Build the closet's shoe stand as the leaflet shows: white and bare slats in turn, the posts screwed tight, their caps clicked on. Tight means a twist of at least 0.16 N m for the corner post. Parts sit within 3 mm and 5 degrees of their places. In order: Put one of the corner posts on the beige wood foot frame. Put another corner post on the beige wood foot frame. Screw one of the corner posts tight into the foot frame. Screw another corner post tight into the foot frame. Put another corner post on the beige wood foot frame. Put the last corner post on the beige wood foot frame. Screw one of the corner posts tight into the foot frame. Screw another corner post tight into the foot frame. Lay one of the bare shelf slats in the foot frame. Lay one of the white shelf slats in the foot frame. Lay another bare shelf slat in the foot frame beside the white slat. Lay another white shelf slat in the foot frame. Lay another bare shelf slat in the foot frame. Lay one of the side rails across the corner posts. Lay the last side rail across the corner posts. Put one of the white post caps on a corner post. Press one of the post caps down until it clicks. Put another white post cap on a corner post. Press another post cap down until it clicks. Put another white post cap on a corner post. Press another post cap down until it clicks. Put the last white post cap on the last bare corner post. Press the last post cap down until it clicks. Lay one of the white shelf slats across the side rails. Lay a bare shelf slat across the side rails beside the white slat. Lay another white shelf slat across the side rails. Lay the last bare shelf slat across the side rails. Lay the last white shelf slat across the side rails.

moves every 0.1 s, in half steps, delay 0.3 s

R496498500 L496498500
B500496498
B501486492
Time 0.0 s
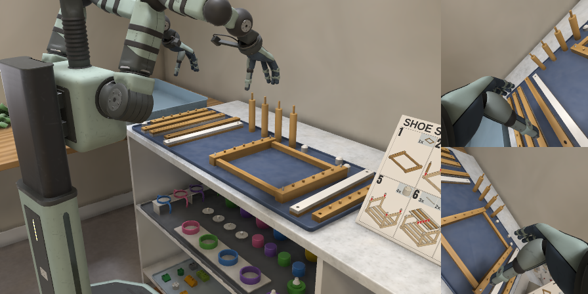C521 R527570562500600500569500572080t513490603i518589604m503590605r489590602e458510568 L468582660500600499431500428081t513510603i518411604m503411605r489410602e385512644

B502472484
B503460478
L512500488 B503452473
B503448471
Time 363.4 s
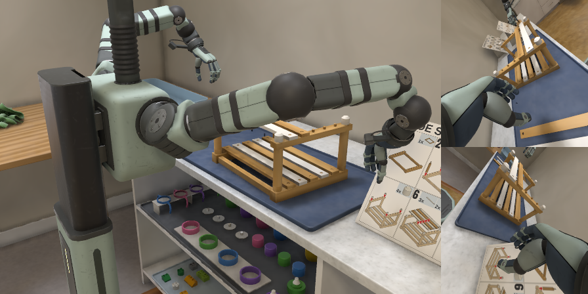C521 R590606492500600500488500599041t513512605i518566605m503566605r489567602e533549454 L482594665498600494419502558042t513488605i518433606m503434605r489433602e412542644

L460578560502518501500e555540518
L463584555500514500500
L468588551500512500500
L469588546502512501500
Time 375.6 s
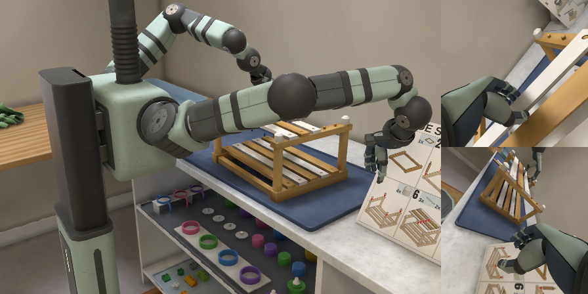C521 R591606492500600500488500599041t513512605i518566605m503566605r489567602e533549454 L544600588503600496415501447032t513484604i518440606m504439605r489439602e466530608

L447458566500532500500t500499500i500498500
L444460571500536500500t500494501r500499500
L443464573500536500500t500498500i500495499m500495500r500494500
L442470574500536500500i499495499e415526567
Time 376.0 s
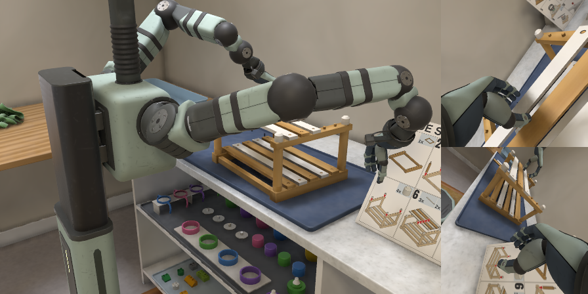C521 R590606492500600500488500599041t513512605i518566605m503566605r489567602e533549454 L537594596503600496408501461039t512490604i518440606m504439605r489439602e452527621

L438474577500536500500e417534561
L434482579500536500500
L433486581502538501500
L435490582502538501500
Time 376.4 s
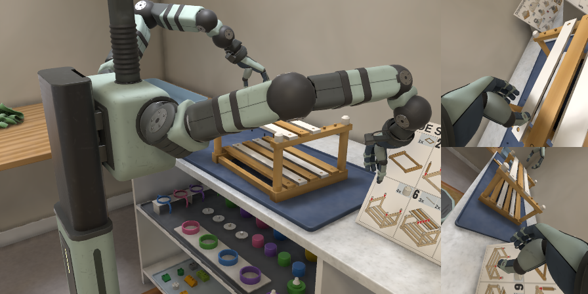C521 R591606492500600500488500599041t513512605i518566605m503566605r489567602e533549454 L524587612502600495401501488041t512487604i518434605m504434605r489434602e432532636

L434494583500536500500
L434498583499536502500
L434502583501536503500
L434506583502536501500
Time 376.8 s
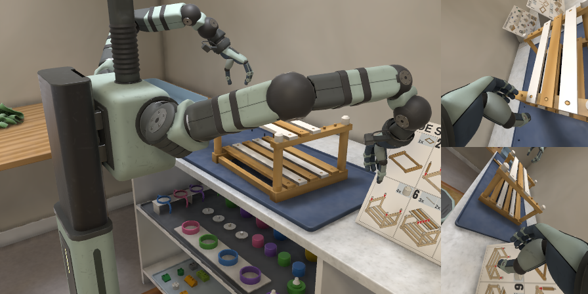C521 R590606492500600500488500599041t513512605i518566605m503566605r489567602e533549454 L510584630500600495401501516042t512488604i517433605m504434605r489434602e416539642

L436512580502536501500
L439524575502538501500
L446540568502538501500
L453562560500534500500e531510507
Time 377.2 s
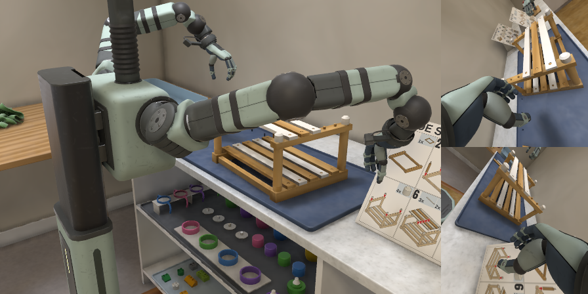C521 R590606492500600500488500599041t513512605i518566605m503566605r489567602e533549454 L496586648499600494409501542042t512488604i517433605m504434605r489434602e411541643

L462580549500532500500
L473594532502526501500
L484602518502522501500
L491604506500518500500
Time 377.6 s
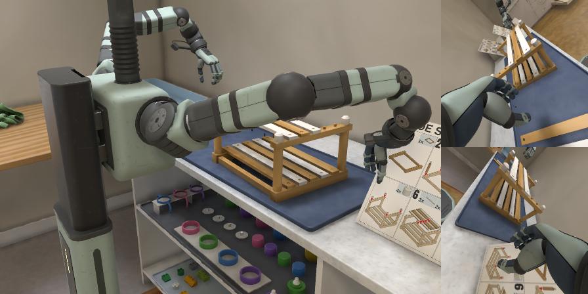C521 R590606492500600500488500599041t513512605i518566605m503566605r489567602e533549454 L485596662498600494423502564042t512488604i517433605m504434605r489434602e415543645

L496604502501514498500
L498598499501512498500
L498584499500510500500
L500562500500508500500
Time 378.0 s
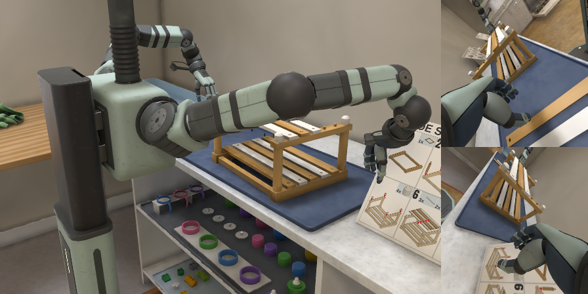C521 R590606492500600500488500599041t513512605i518566605m503566605r489567602e533549454 L482622666496600495436501576042t512488604i517433605m504434605r489434602e420551648

L500538500501504498500
L499516497501502498500
hold
hold
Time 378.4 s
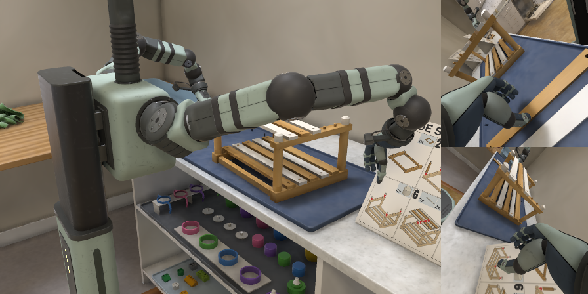C521 R590606492500600500488500599041t513512605i518566605m503566605r489567602e533549454 L482636666496600495440501580042t512488604i517433605m504434605r489434602e423558650

hold
hold
hold
hold
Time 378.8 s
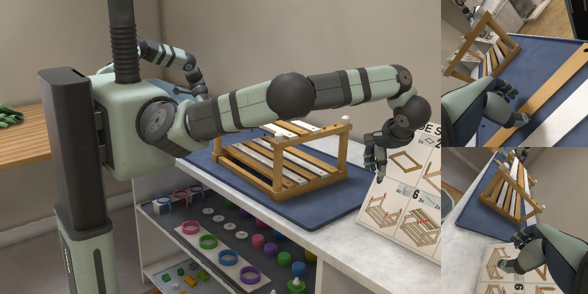C521 R590606492500600500488500599041t513512605i518566605m503566605r489567602e533549454 L482637666496600496441501580042t512488604i517433605m504434605r489434602e423558650

hold
hold
hold
L499498497
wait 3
L498520499
L499538497t500497500i500501500m500502500r500502500
L499542497t500494500i500505500m500506500r500505500
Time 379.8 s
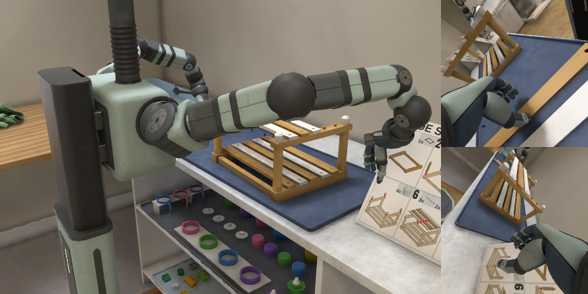C521 R590606492500600500488500599041t513512605i518566605m503566605r489567602e533549454 L482637666496600496441501580042t512488604i517433605m504434605r489434602e423558650

L498536499t500491500i500508500m500509500r500508500
L498522499t500489500i500510500m500510500r500510500
L498506499500500500500t500501500i500510500m500506500r500505500
Li500504500m499500500r500499500
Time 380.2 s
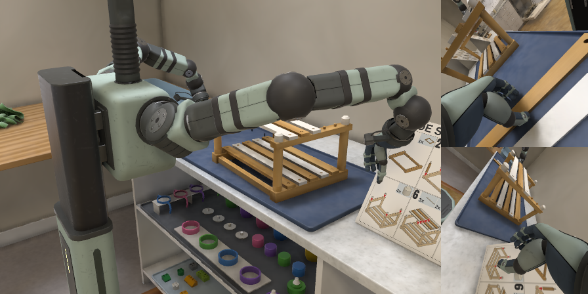C521 R590606492500600500488500599041t513512605i518566605m503566605r489567602e533549454 L482646666496600496441501580030t512482604i517439605m504441606r489440602e425562651

Lt501494499i500500499m500502499r500501500
Lt501486497i500501499m500502499
Lt502482496i500504499m500504499
Lt501485497i500506499r501502499
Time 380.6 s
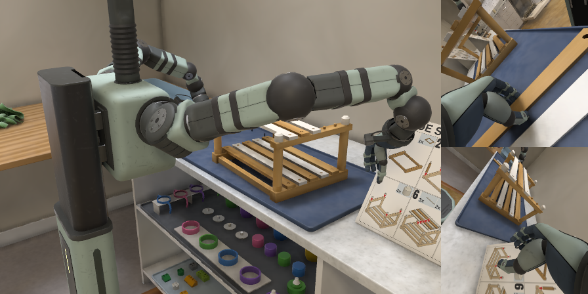C521 R590606492500600500488500599041t513512605i518566605m503566605r489567602e533549454 L482646665496600496441501580028t512484604i517443605m503443605r489442602e425563651

Li500507498m500505498r501503499
Lm500506498
hold
L498500499
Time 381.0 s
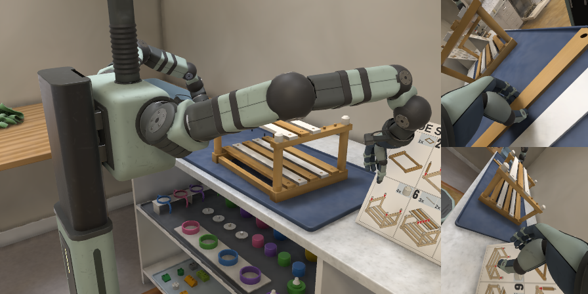C521 R590606492500600500488500599041t513512605i518566605m503566605r489567602e533549454 L482646666496600496441501581026t513480604i518442605m503442605r490442602e425563651

L498496499
L498478499e501496498
L498458499e494486499
L497452498
L497458498
L498474499
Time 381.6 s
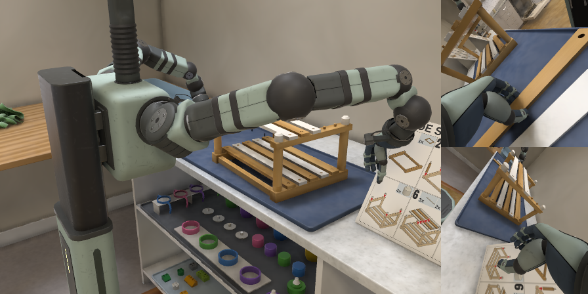C521 R590606492500600500488500599041t513512605i518566605m503566605r489567602e533549454 L482642666496600496440501580026t513481604i518442605m503443605r490443602e424561651

hold
hold
hold
L497476498500494500500t499485496m500504499
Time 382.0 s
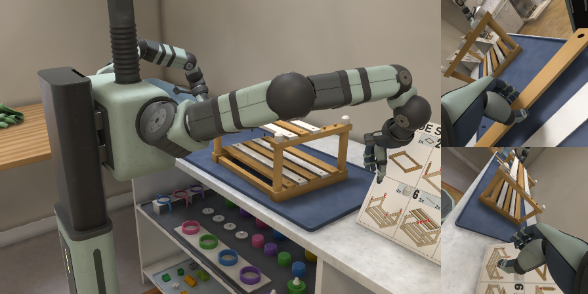C521 R590606492500600500488500599041t513512605i518566605m503566605r489567602e533549454 L482636665496600496441501580026t513481605i518442605m503443605r490443602e423558650

L497450498500488500500
L496422500502484501500
L497404498502478501500
L501394494500474500500
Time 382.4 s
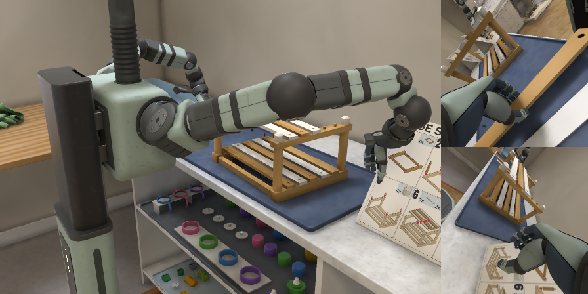C521 R590606492500600500488500599041t513512605i518566605m503566605r489567602e533549454 L482631666496600495437501578026t513480604i518442605m503443605r490443602e421556650

L506394490500472500500
L518400478500468500500e478480491
L528410466499464502500
L541428453499462502500
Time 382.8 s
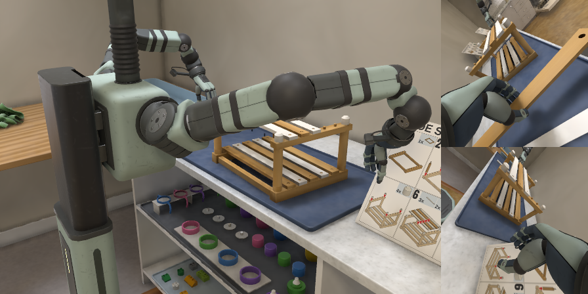C521 R590606492500600500488500599041t513512605i518566605m503566605r489567602e533549454 L483609665497600495424500565026t513480604i518442605m503442605r490443602e413548647

L552446443500464500500
L561464432498464499500
L568480425498464499500
L572490423498464499500
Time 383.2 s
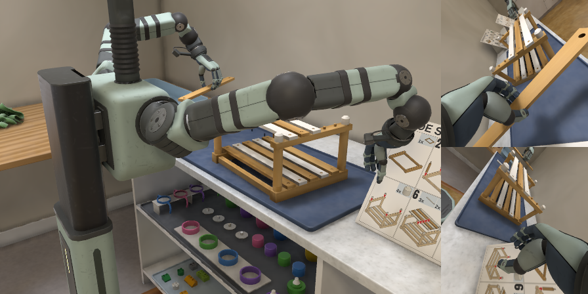C521 R590606492500600500488500599041t513512605i518566605m503566605r489567602e533549454 L491595657497600495410500544026t513480604i518442605m503442605r490443602e410545645

L573494421500464500500
L573498421500464500500
L573500421498466499500
L573500421498466499500e582474471
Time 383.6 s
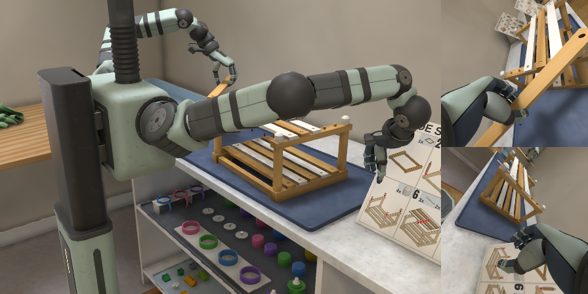C521 R590606492500600500488500599041t513512605i518566605m503566605r489567602e533549454 L508591639498600494401499515026t513480604i518442605m503442605r490443602e417542644

L572498420498466499500e590474462
L570498421498466499500e594472448
L572498423500464500500e598472434
L572500423500464500500e600478423
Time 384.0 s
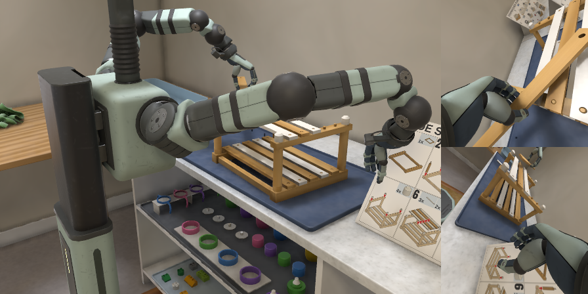C521 R590606492500600500488500599041t513512605i518566605m503566605r489567602e533549454 L523591624499600493400499493026t513480604i518442605m503442605r490443602e434535637

L572502423501466498500e598488415
L567508427501468498500
L560514434500470500500m501505499r499502500
L541518453498478499500
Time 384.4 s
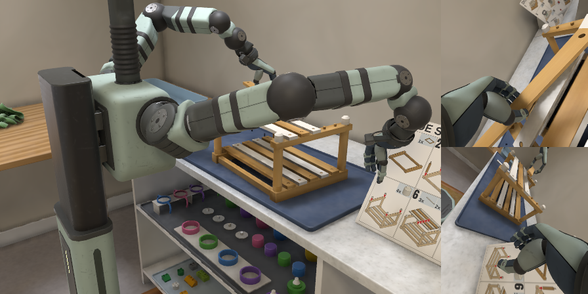C521 R591606492500600500488500599041t513512605i518566605m503566605r489567602e533549454 L542591605501600494407498464026t513480604i518442605m503442605r490443602e455530621

L520520475498488499500
L506514494
hold
L496498500501500498500
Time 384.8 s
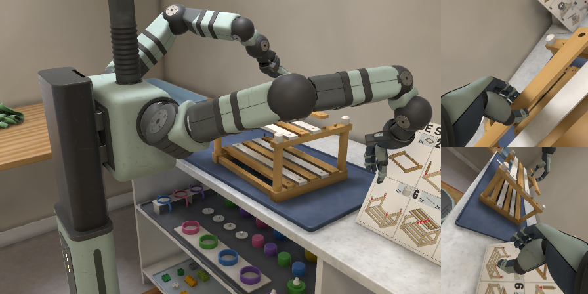C521 R591606492500600500488500599041t513512605i518566605m503566605r489567602e533549454 L553595594501600494414498448026t513480604i518442605m504442606r489442602e468532607

L497498498
Lt499486497m500505498r501503499
hold
hold
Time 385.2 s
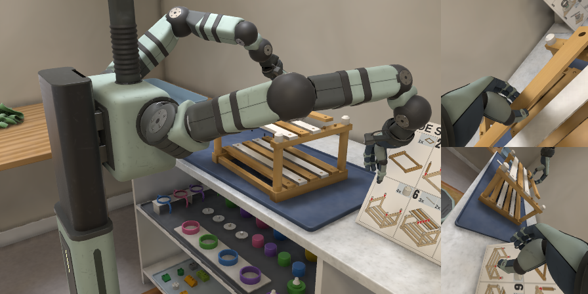C521 R590606492500600500488500599041t513512605i518566605m503566605r489567602e533549454 L553596594502600494415499448026t513480604i518442605m504442606r489442602e469532606

hold
hold
hold
L494498501
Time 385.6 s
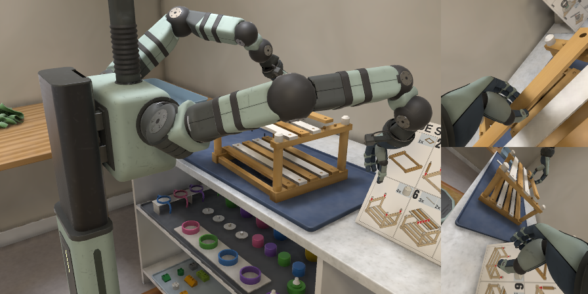C521 R591606492500600500488500599041t513512605i518566605m503566605r489567602e533549454 L553596594502600494415499448026t512481605i518443605m504443605r489443602e469532606

hold
hold
hold
L497500501
L497506501502500501500
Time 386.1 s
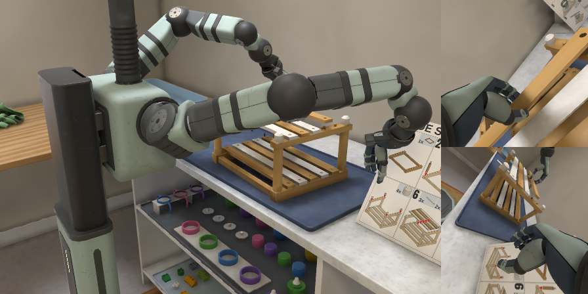C521 R591606492500600500488500599041t513512605i518566605m503566605r489567602e533549454 L553596594502600494415499448026t512481605i518443605m504443605r489443602e469532607

L497510501503500502500
L496508500
L496504500
L497502501
L497504501
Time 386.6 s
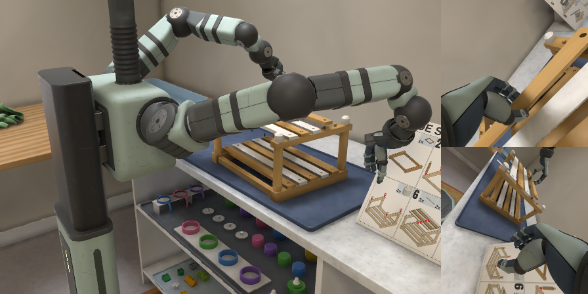C521 R591606492500600500488500599041t513512605i518566605m503566605r489567602e533549454 L553597594501600496415499448026t512481605i518443605m504443605r489443602e470533606

L497506501
L496506500
L496506500
L496506502
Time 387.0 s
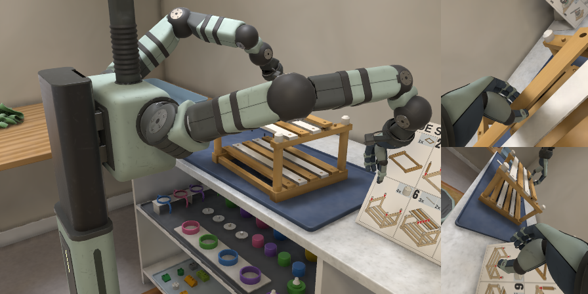C521 R591606492500600500488500599041t513512605i518566605m503566605r489567602e533549454 L553599594501600496415499448026t512481605i518443605m504443605r489443602e470533606

L496506502
hold
hold
Lt499488497i500505499m500504499
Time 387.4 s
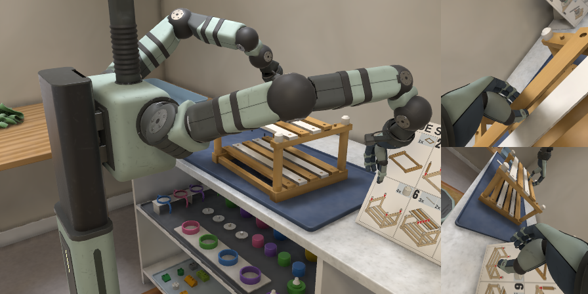C521 R591606492500600500488500599041t513512605i518566605m503566605r489567602e533549454 L553600594501600495415499448026t512481605i518443605m504443605r489443602e470534607

Lt500495499i500502500m500502500r500501500
L497498501t500501500i500499500m500499500r500499500
hold
Li500499500r500499500
Lt500501500i500499500m500499500r500499500
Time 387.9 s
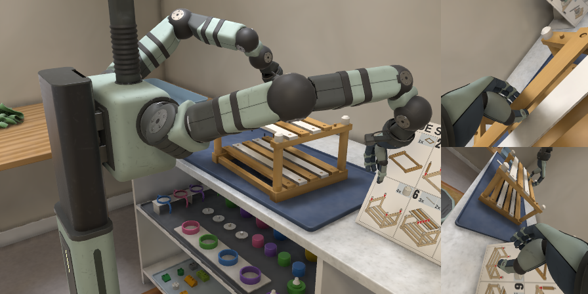C521 R591606492500600500488500599041t513512605i518566605m503566605r489567602e533549454 L553601594501600495415499448027t513481605i518442605m504442606r489442602e470534607

Lt500502500i500498500m500498500r500498500
hold
Lt499503500i500500499
Li500501500
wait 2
L496496500t499503500
hold
L496496502t500504500
L487488513500506500500
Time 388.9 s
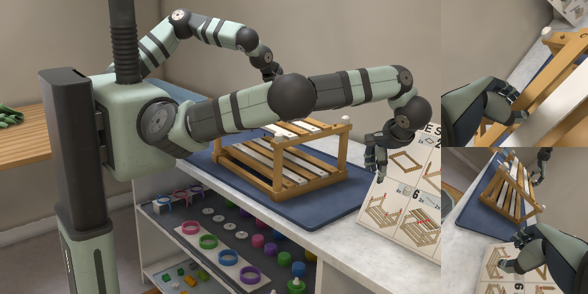C521 R591606492500600500488500599041t513512605i518566605m503566605r489567602e533549454 L553600594501600495415499448030t512483605i518440605m504439606r489440602e470534606

L473478528500514500500
L456466548500524500500t499502500
L442460565500530500500t500499500m500499500r500499500
L437460574498534499500t500498500i500499500e420498579
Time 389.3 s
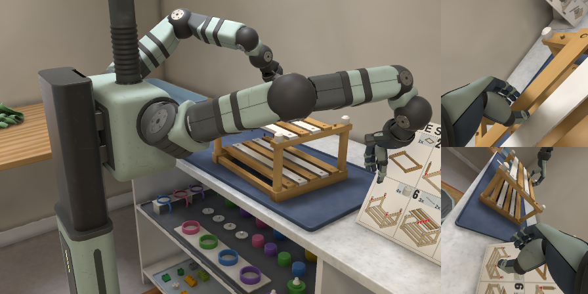C521 R591606492500600500488500599041t513512605i518566605m503566605r489567602e533549454 L552599595501600496413498451033t513485604i518440605m504439606r489440602e467532610

L437462574500536500500t500499500i500497500m500498500r500497500e417508576
L438468572500538500500t500503500i500493500m500495499r500494500
L439474571500538500500
L439480571500538500500m500497500
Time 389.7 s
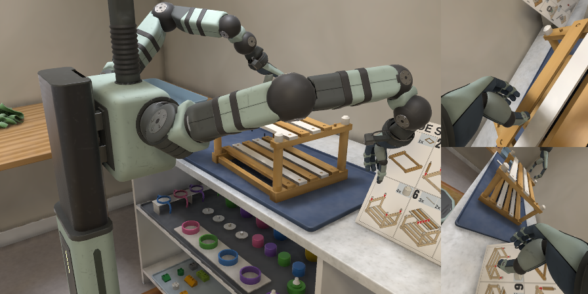C521 R590606492500600500488500599041t513512605i518566605m503566605r489567602e533549454 L538590611500600495403499476034t512485604i518439605m504438606r489438602e449531627

L439482571500538500500
L442488570500538500500
L443492568500536500500
L443498568500536500500
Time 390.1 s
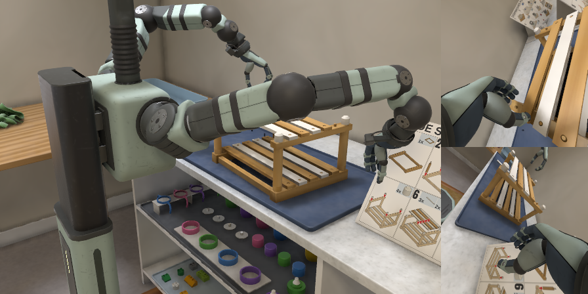C521 R590606492500600500488500599041t513512605i518566605m503566605r489567602e533549454 L526586625499600495400499501042t512488604i518434605m504434605r489433602e432534637

L443502568500538500500
L440512569500538500500
L439522571500538500500
L439536571500536500500
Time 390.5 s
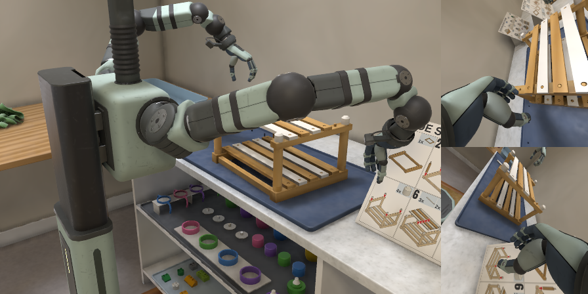C521 R590606492500600500488500599041t513512605i518566605m503566605r489567602e533549454 L513585642498600495405500533042t512488604i518433605m504434605r489433602e423538641

L441550572500534500500
L443562568500532500500
L446572563502528501500
L451580556502522501500
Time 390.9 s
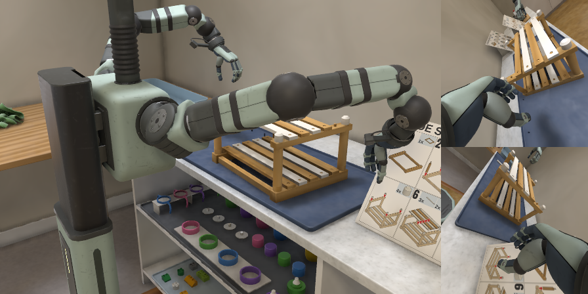C521 R590606492500600500488500599041t513512605i518566605m503566605r489567602e533549454 L500593657498600495418501557042t512488604i518433605m504434605r489433602e421540643

L456584551500520500500
L461590547500516500500
L465594542500512500500
L467592538501512498500
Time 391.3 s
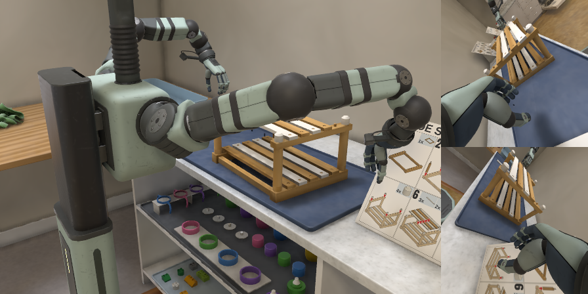C521 R590606492500600500488500599041t513512605i518566605m503566605r489567602e533549454 L489610670497600495430501571042t512488604i518433605m504434605r489433602e425545645

L468586536501510498500
L475568529500508500500
L481546519500506500500
L490524508
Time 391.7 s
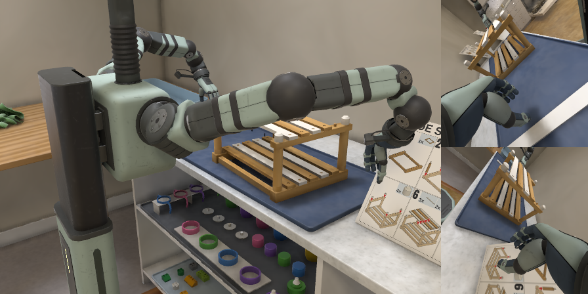C521 R590606492500600500488500599041t513512605i518566605m503566605r489567602e533549454 L483628678497600496436501577042t512488604i518433605m504434605r489433602e429556649

hold
hold
L497498498
hold
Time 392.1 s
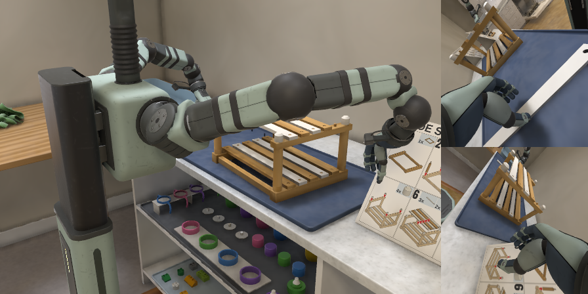C521 R590606492500600500488500599041t513512605i518566605m503566605r489567602e533549454 L480637682497600495439502579042t512488604i518433605m504434605r489433602e431561650

hold
hold
hold
hold
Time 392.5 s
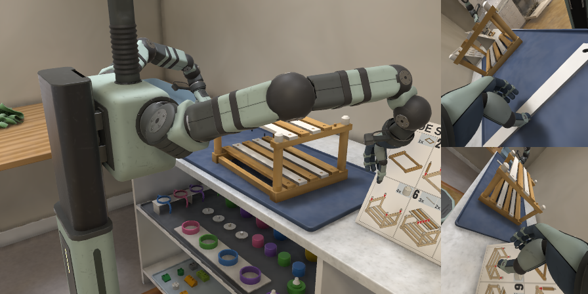C521 R590606492500600500488500599041t513512605i518566605m503566605r489567602e533549454 L479637681497600496439501579042t512488604i518433605m504434605r489433602e431561650

L499498497
L500498496
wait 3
L498520499502500501500
L500540500t500497500i500501500m500502500r500502500e520534503
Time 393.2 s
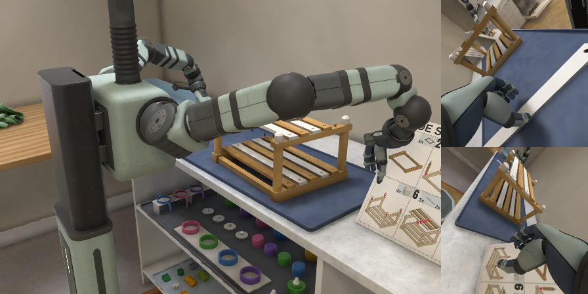C521 R590606492500600500488500599041t513512605i518566605m503566605r489567602e533549454 L480637681497600496439501579042t512488604i518433605m504434605r489433602e431561650

L500544500t500494500i500505500m500505500r500505500
L500538500t500491500i500508500m500508500r500509500
L498522499500500500500t500489500i500510500m500510500r500510500
Lt500491500i500510500m500505500r500505500
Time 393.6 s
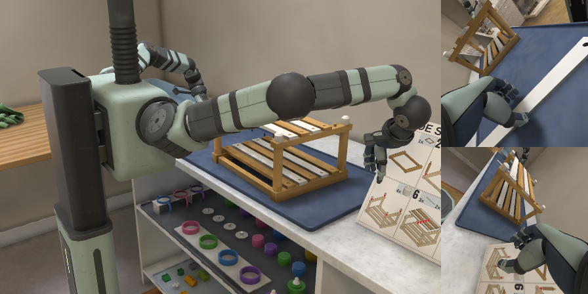C521 R590606492500600500488500599041t513512605i518566605m503566605r489567602e533549454 L480643681496600496439501579038t512485604i518435605m504436605r489435602e433566650

Lt500502500i500499500m500505500r500501500
L497502498t501494498i500501499m500501499r500502499
Lt502488497i500504499m500502499
Lt502482496i500507499m500503499r500502499
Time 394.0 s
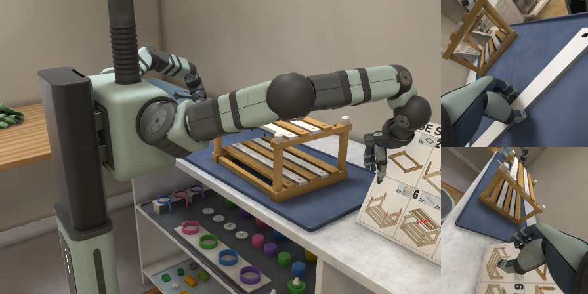C521 R590606492500600500488500599041t513512605i518566605m503566605r489567602e533549454 L480646681496600496439501579027t512482605i518442606m504442606r489442603e434568651

Lt501484496
Li499508498m500505499
hold
hold
hold
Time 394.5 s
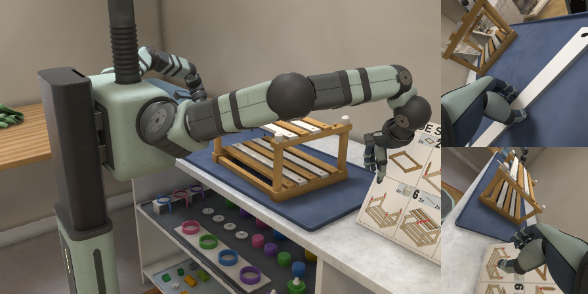C521 R590606492500600500488500599041t513512605i518566605m503566605r489567602e533549454 L480646681496600496439501579026t512480604i517442605m503442605r489442602e433568651

L496498500
L496480500
L497458498
L498450499
L498456499
L498474499
